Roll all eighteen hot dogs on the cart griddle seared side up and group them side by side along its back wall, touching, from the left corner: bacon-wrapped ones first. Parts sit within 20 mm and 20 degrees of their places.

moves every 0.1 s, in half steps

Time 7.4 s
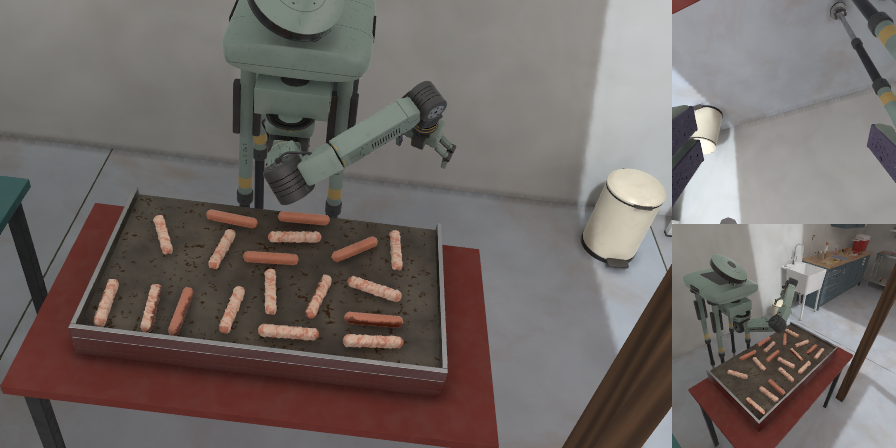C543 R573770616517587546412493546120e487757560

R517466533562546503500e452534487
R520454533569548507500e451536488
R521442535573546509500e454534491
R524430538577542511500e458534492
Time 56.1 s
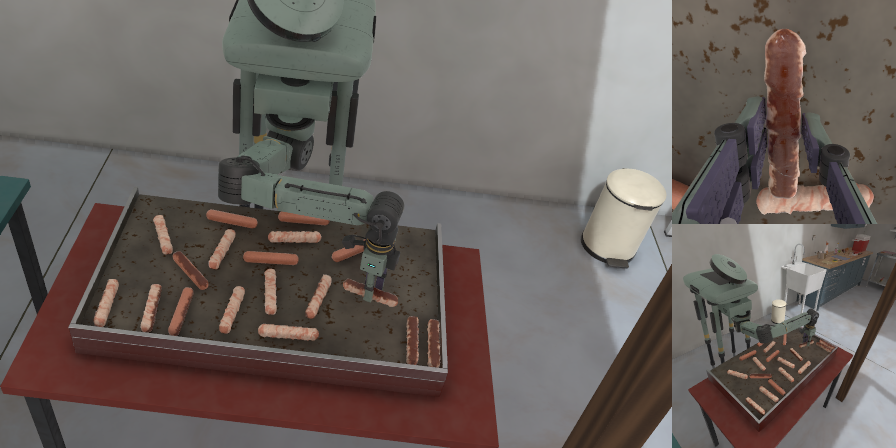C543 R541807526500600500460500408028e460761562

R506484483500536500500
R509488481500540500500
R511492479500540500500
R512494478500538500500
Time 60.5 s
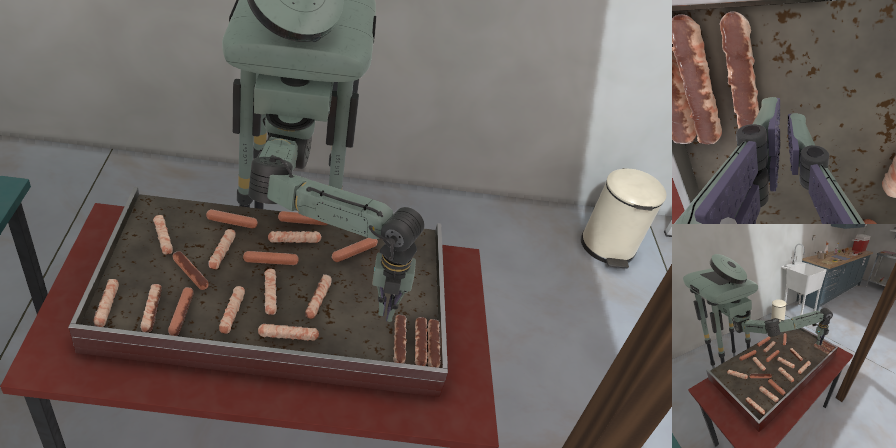C543 R546800506500600499401501515002e475757560

R409494548503510500500e395492528
R409496548501510501500e398508525
R407502550501512501500e399508532
R410502550503512500500
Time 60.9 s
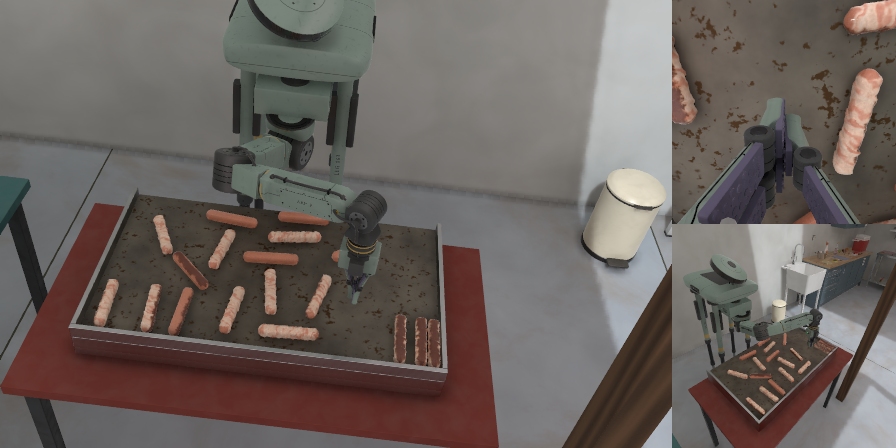C543 R527799516500600499402500522000e454756566

R417504546503510500500
R427506539503510500500
R449510527500508500500
R465512518500508500500
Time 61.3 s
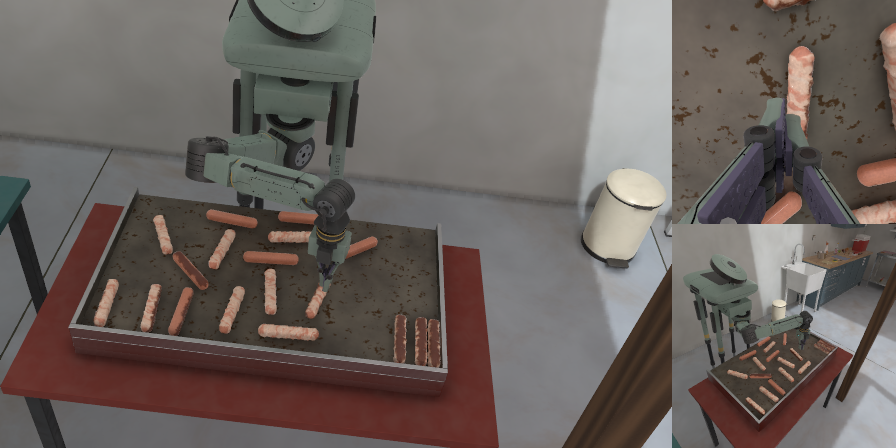C543 R512800524500600499404501529000e439757574

R484506509
hold
R500500500
hold
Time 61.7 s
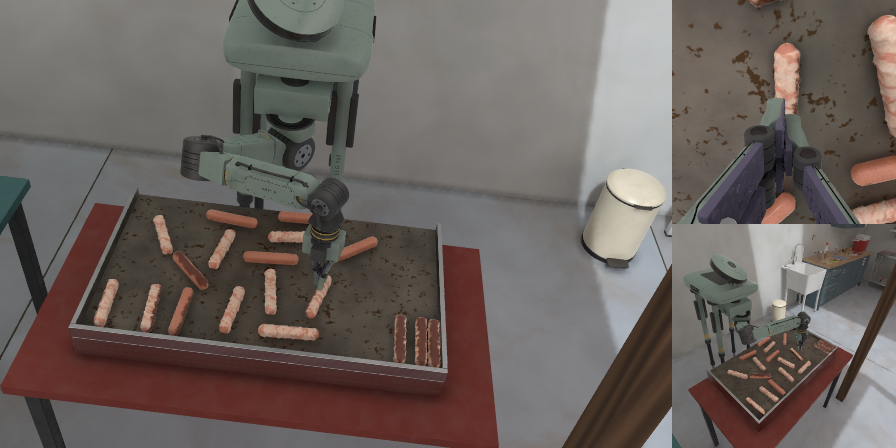C543 R510801526500600499405501531000e436758576

R500504500501500501500
R498514504504500507500
R495526510506500513500e516492494
R495534513505500517500
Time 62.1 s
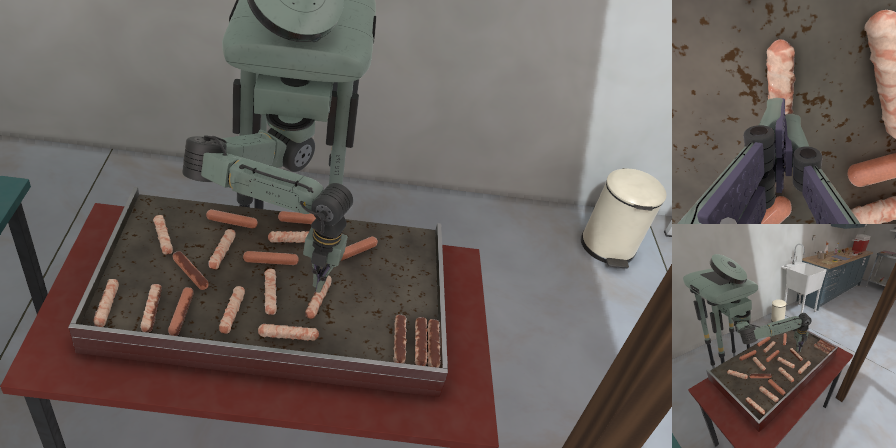C543 R510804527494600502405494531000e438757575

R494534514505500517500
R494530511505500514500
R494526508505500512500
R497524506502500509500
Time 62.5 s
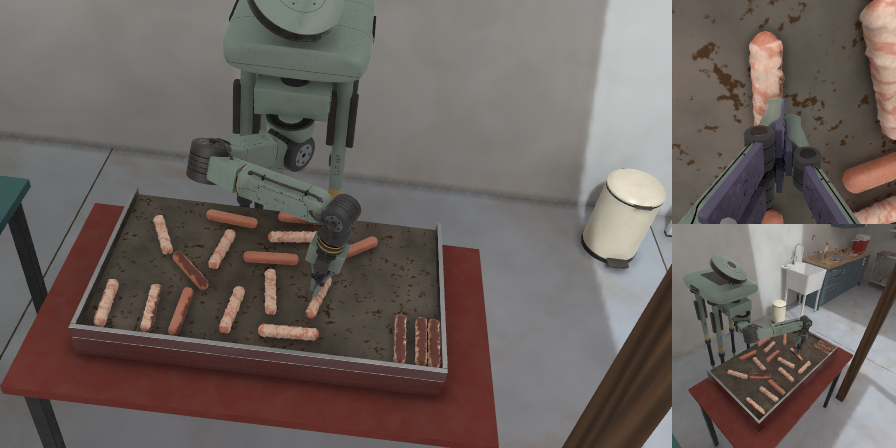C543 R508810529484599505406483530000e441757573

R500522503
R504514499
R510508496
R529508490
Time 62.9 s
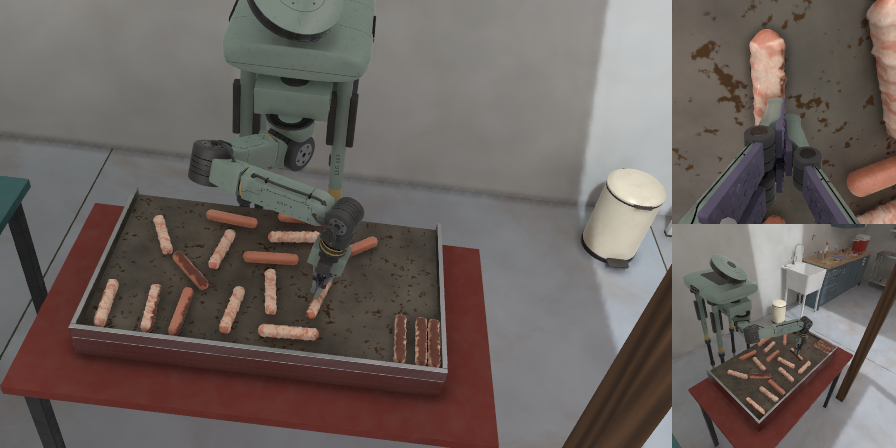C543 R510812529483598505406482530000e442758572

R546508485e538500479
R552510482e544500476
R546510485
R527500491
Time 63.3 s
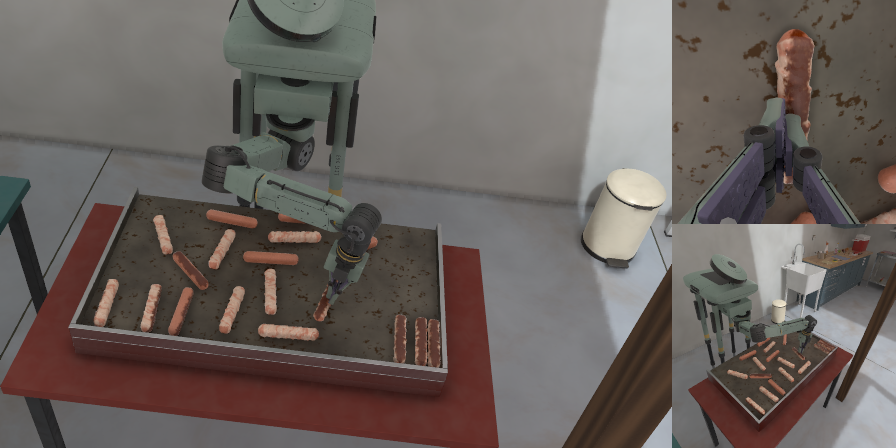C543 R519813526483598506406482530000e451758567

R509486498500500497540
R494476503496500490540
R488474508494500481540
R484478512493500477540
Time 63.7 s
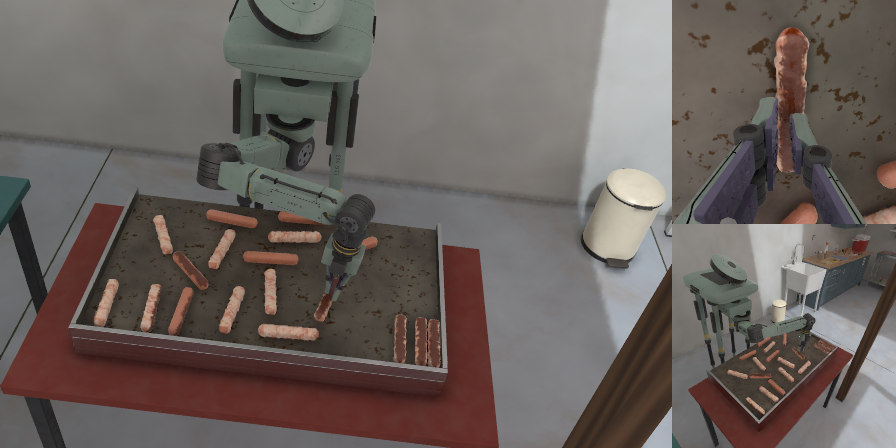C543 R518808527492600503405491531013e447758569

R485480511493500477500
R490488507
R497496503
R503500500501500499500
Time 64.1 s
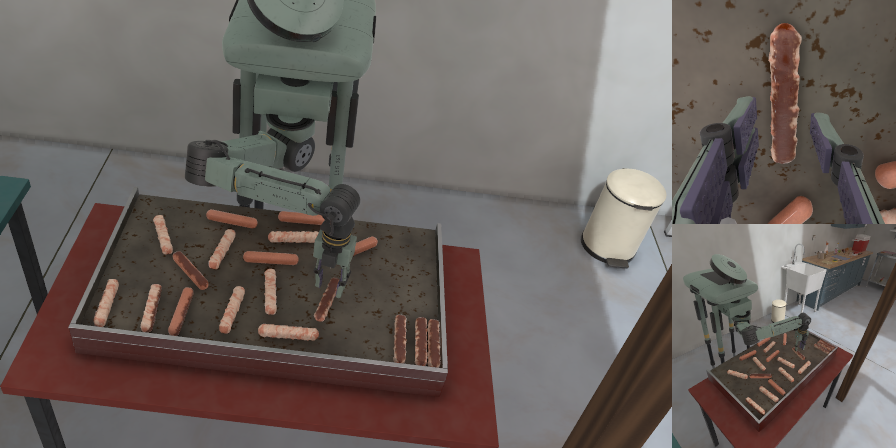C543 R517806528500600500405500531042e439759573

hold
R499502499
R499518499e496502501
R497534497500498500500e494508500
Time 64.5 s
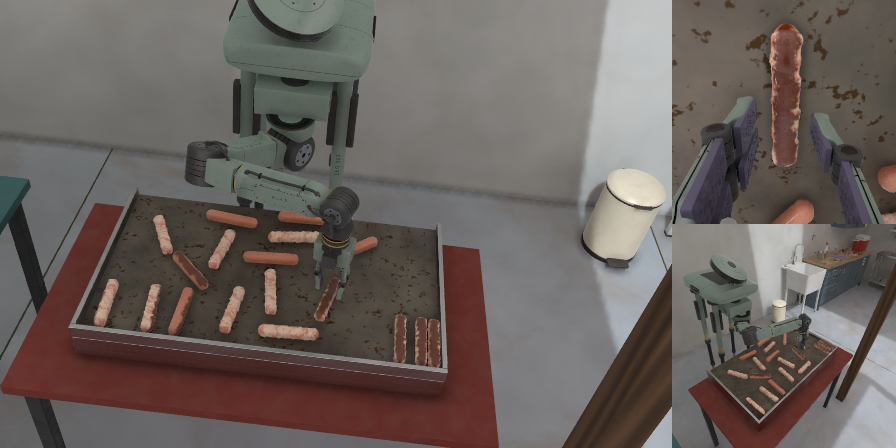C543 R517808528500600500405500531042e439759573

R497542497
R499542499500500500484
R500534500
R501524501
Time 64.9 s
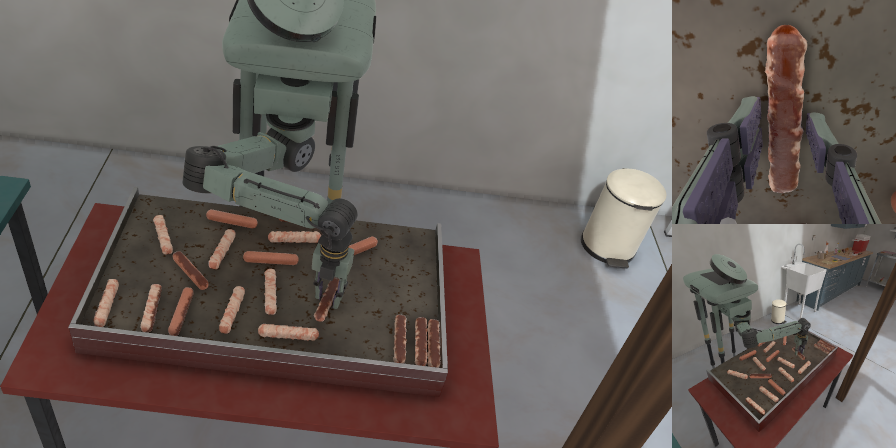C543 R516816527500600500405500531032e438763572

R500514500
R500506500
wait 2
R500474500
R501446499500498500500
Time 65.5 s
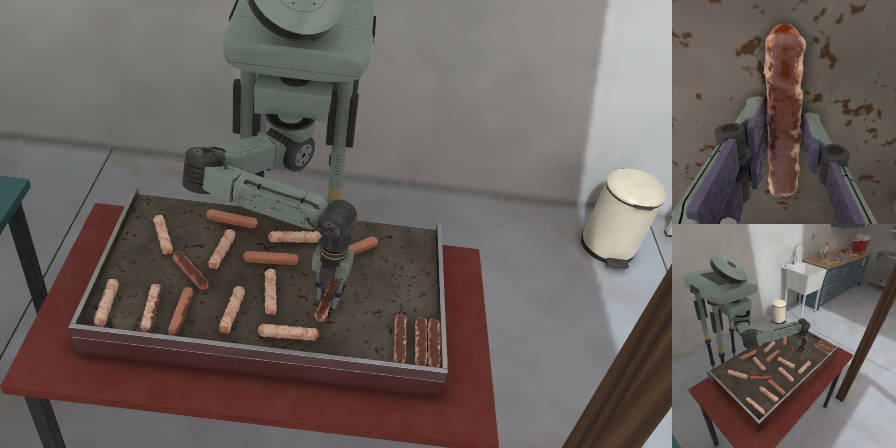C543 R516815527500600500405500531028e438763572

R515434489500494500500e523470498
R531448477500490500500e542474486
R559466454500486500500
R579484441500482500500
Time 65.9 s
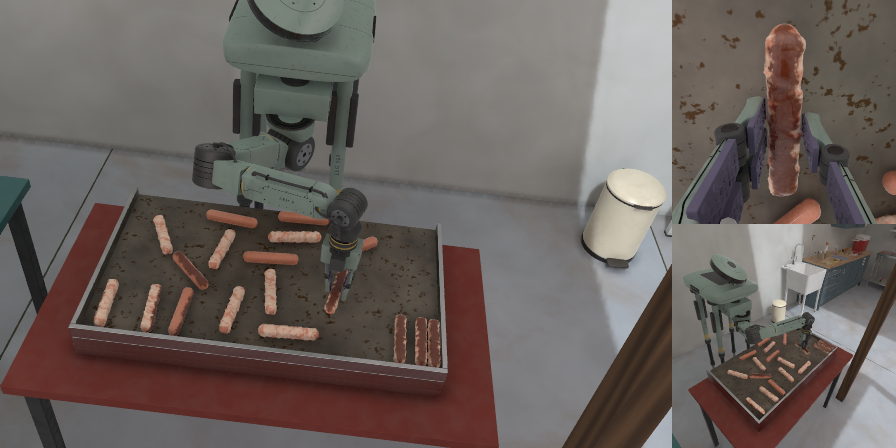C543 R523804522500600500403500524028e446759569

R591496433500480500500
R589504435499480501500e605512458
R570514447497484500500e582512471
R547520465497486500500e552514482
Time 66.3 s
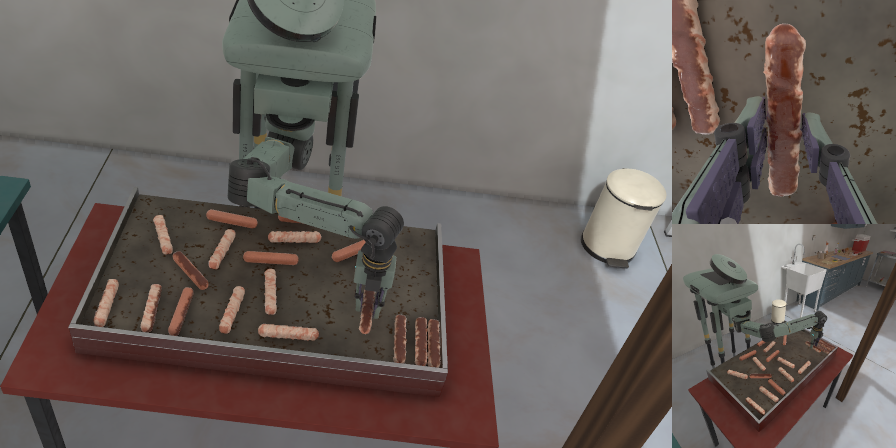C543 R540805510500600501401500511028e467761560

R522516483e524510491
R507506493
hold
hold
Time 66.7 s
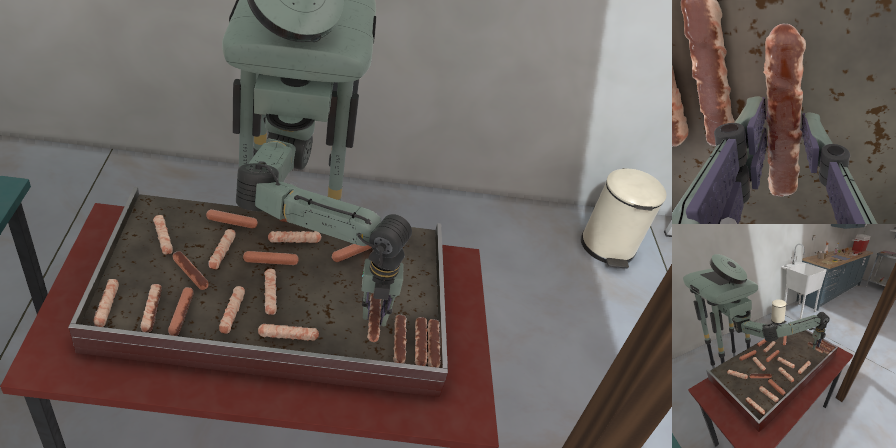C543 R543807508500600500400500508028e470763559

R515510475
R530522453
R530542459
R516550480
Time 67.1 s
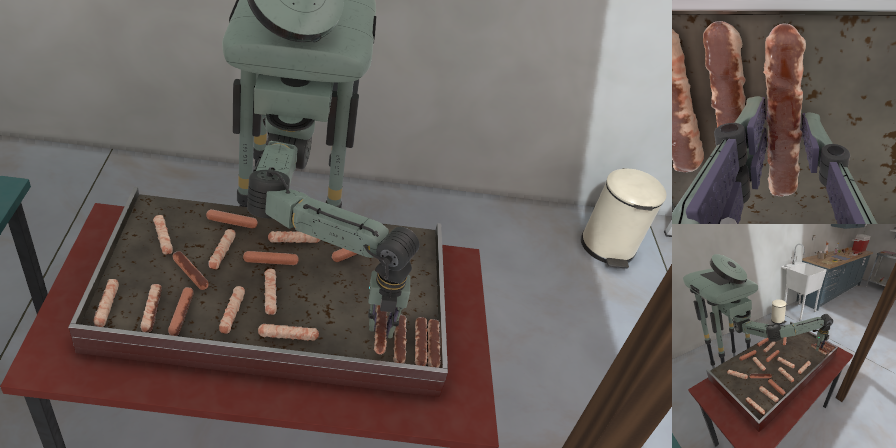C543 R547811501500600501400500508028e477766557

R513538494
R517522498
R518510499
R516504499500500500512e513494502
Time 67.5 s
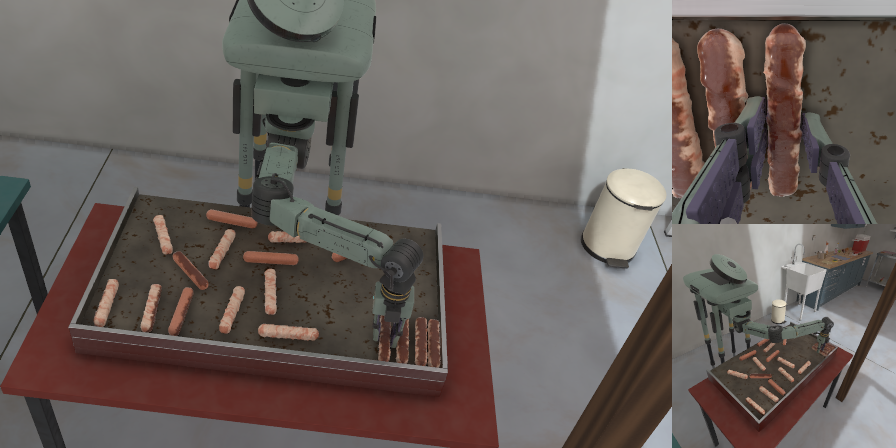C543 R550817500500600500400500508028e480769555

R510504499e507496502
hold
hold
hold
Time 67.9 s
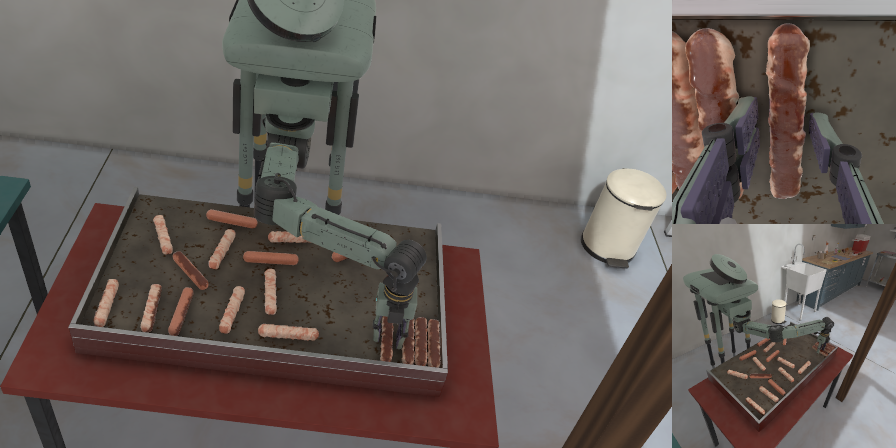C543 R551817500500600500400500508040e481769555

hold
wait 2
R497500500
R494494500
R494470500
